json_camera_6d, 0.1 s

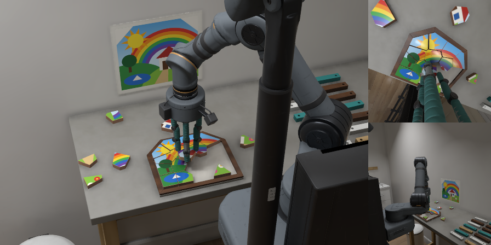R 8 76 1626, 2 77 64, 1 -64 77, 41. Base. Camera 1947, -2 -76 -64
{"arm": {"position": [0.008, 0.076, 1.626], "rotation": [-1.000, 0.009, 0.025, 0.014, -0.643, 0.766], "gripper": 0.041}, "base": [0.000, 0.000, 0.000]}

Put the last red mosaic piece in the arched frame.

{"arm": {"position": [0.019, 0.074, 1.638], "rotation": [-0.975, 0.161, -0.153, -0.221, -0.626, 0.748], "gripper": 0.032}, "base": [0.000, 0.000, 0.000]}
